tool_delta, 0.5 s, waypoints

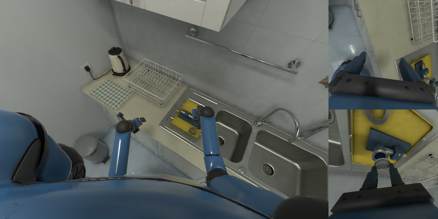R 226 784 472, 0 85 53, -100 0 1, 34. L -175 774 376, 9 86 50, 82 -35 45, 94. Base. Camera 1757, 0 84 54, 100 0 0

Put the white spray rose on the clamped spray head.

R501496502500500500497 L500500500 B500500500
